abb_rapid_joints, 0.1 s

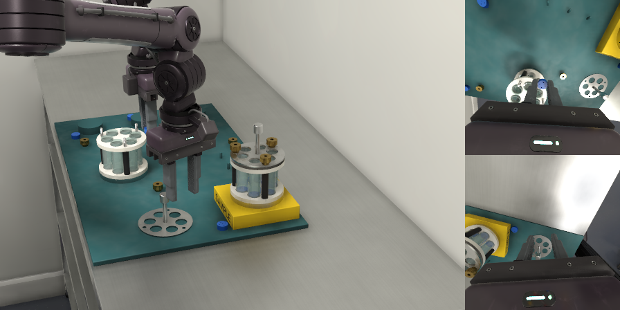R joints 123 60 -133 107 -72 11 23, 450 -334 132, -1 0 -100, -94 -34 1, 35. L joints 110 5 -116 92 -62 18 7, 460 -33 125, 1 -3 -100, 16 -99 4, 19. Torso joints 822. Base. Camera 173 -1420 748, 29 85 -44, 95 -32 0
T_ROB_R: MoveAbsJ [122.9,60.3,-133.2,107.3,-72.3,11.0,22.6], vmax, fine, tool0;
T_ROB_R: g_MoveTo 35.3;
T_ROB_L: MoveAbsJ [109.6,5.0,-116.4,91.8,-62.5,18.3,6.6], vmax, fine, tool0;
T_ROB_L: g_MoveTo 19.1;
Set_torso [822.0];
Set_base [0.0,0.0,0.0];

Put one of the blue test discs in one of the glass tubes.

T_ROB_R: MoveAbsJ [122.9,60.3,-133.2,107.2,-72.3,11.0,22.6], vmax, fine, tool0;
T_ROB_L: MoveAbsJ [111.1,13.9,-114.3,105.1,-61.8,13.8,10.4], vmax, fine, tool0;
T_ROB_L: g_MoveTo 11.5;
Set_base [-0.1,0.1,0.0];
